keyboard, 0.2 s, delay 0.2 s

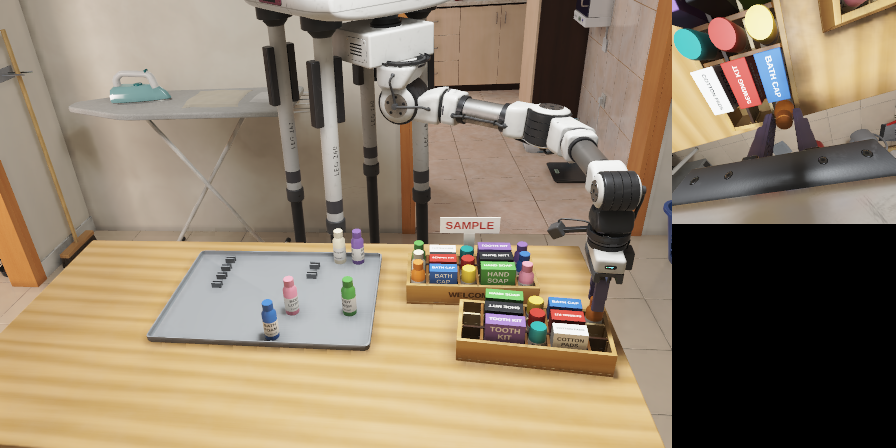R 436 666 845, 0 100 -1, 24 1 97, 26. Base. Camera 759, -4 49 87, 100 7 0

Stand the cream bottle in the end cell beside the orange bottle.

> a1 r20 w1 z10
